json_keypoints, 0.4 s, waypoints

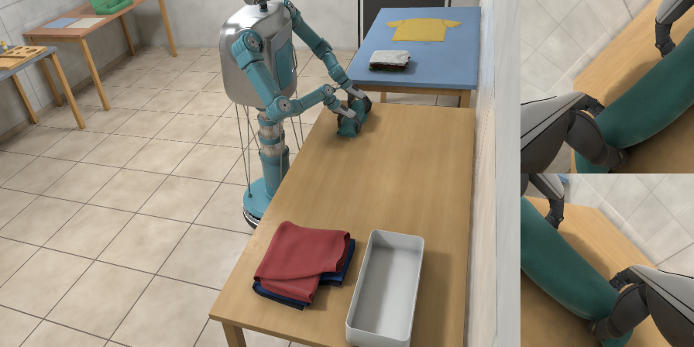R 450 -81 816, 2 0 -100, 100 1 2, 60, tips 16 11 124, 21 84 125, 5 89 125. L 455 105 816, 2 0 -100, -100 0 -2, 65, tips 16 -8 124, 21 -86 125, 4 -90 125. Base. Camera 933 -1927 1971, -39 71 -58, 91 39 -13
{"right": {"points": [447.8, -80.9, 936.1, 409.5, -80.9, 815.5, 489.9, -80.3, 816.8], "thumb": [15.6, 10.8, 124.2], "index": [21.0, 83.6, 125.0], "middle": [4.6, 88.7, 124.7]}, "left": {"points": [451.7, 105.3, 935.8, 412.1, 105.1, 814.8, 497.1, 105.5, 816.9], "thumb": [15.7, -7.9, 124.3], "index": [20.7, -85.7, 125.3], "middle": [3.9, -90.1, 124.8]}, "base": [0.0, 0.0, 0.000]}

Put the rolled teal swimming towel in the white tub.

{"right": {"points": [453.3, -80.5, 935.2, 421.7, -80.3, 814.6, 489.5, -79.8, 815.9], "thumb": [14.7, 15.9, 124.2], "index": [21.0, 75.9, 125.0], "middle": [4.6, 80.9, 124.7]}, "left": {"points": [457.6, 105.8, 934.3, 424.2, 105.6, 813.5, 496.7, 105.8, 815.2], "thumb": [15.0, -13.9, 124.3], "index": [20.8, -78.6, 125.3], "middle": [3.9, -82.5, 124.7]}, "base": [0.0, -0.1, 0.000]}
